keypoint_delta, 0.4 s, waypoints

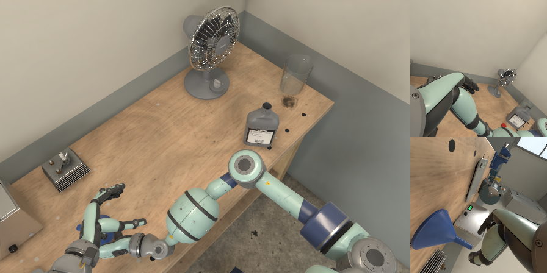R -309 917 284, -68 17 72, -73 0 -69, 29, tips 15 16 124, 15 77 125, 6 43 74, -10 40 66. L -167 690 272, 70 49 52, 60 0 -80, 88, tips 15 5 125, 21 -98 126, 4 -98 125, -12 -99 122. Camera 1043, 1 83 56, 100 -1 0

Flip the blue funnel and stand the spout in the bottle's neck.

R483525512495501495506501505t500506500i500494500m500500500r500500500 L500500500t500500500i500501500m500500500r500500500
